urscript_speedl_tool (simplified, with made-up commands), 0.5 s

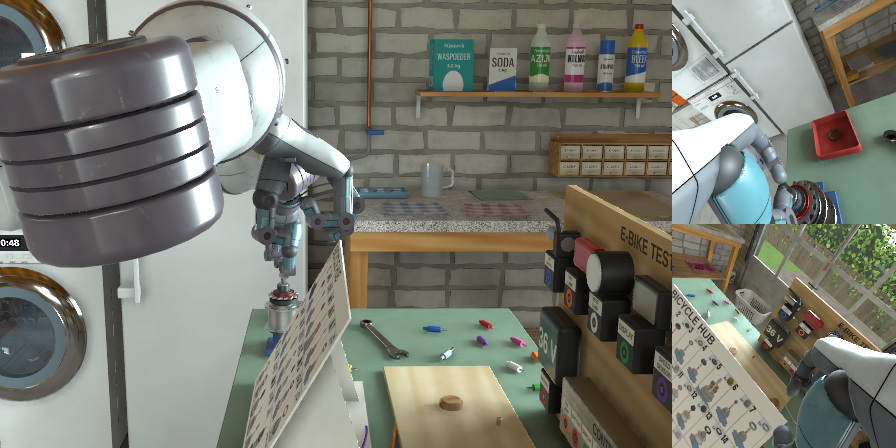R -33 234 962, 0 100 -1, 93 0 38, 25, tips 24 26 133, 25 90 135, 9 54 93. L -103 431 1530, -1 100 0, 36 0 -93, 3, tips 24 -40 134, 27 -71 136, 9 -55 78. Base. Camera 584, 0 21 98, 100 -1 0

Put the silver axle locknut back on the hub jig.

right: speedl(in_tool([0.000, 0.000, 0.000, 0.00, 0.00, 0.00]), a=5)
right: rq_move(201)
right: set_thumb([0.000, 0.000, 0.000])
right: set_index([0.000, 0.000, 0.000])
right: set_middle([0.000, 0.000, 0.000])
left: speedl(in_tool([0.000, 0.000, 0.019, 0.00, 0.00, 0.00]), a=5)
left: rq_move(255)
left: set_thumb([0.003, -0.001, 0.000])
left: set_index([0.000, 0.000, 0.000])
left: set_middle([0.000, 0.000, 0.000])
set_base([0.000, 0.000, 0.000])
